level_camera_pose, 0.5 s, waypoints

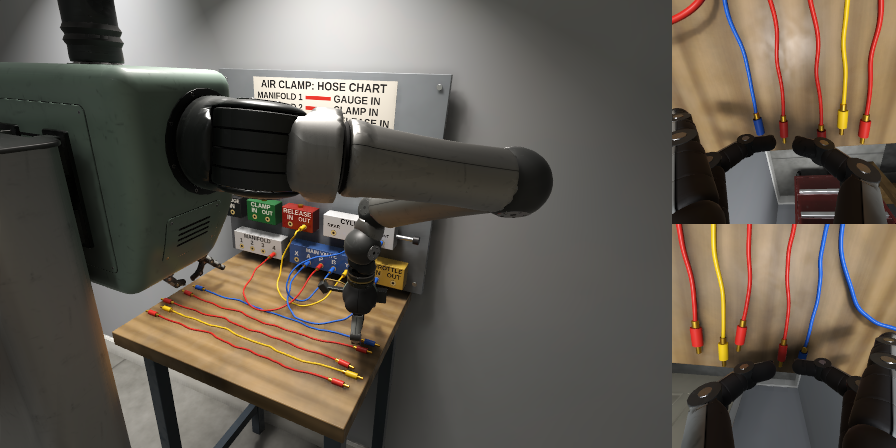R 69 553 702, 2 100 6, 19 -7 98, 16, tips 0 -18 129, 23 100 131, 0 16 131, -23 103 129. L -403 554 912, 2 100 6, -59 6 -80, 16, tips 0 18 129, 23 -101 131, 0 -16 131, -23 -103 129. Base. Camera 604, 1 37 93, 100 -3 0
R517638426502600506519493598016t500500500i500500500m500500500r500500500 L399638478502600506441506420016t500500500i500500500m500500500r500500500 B500500500

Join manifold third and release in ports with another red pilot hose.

R517640426502600504539495592016t500499500i500503497 L400640478501600505460505409016i500498499m500499500
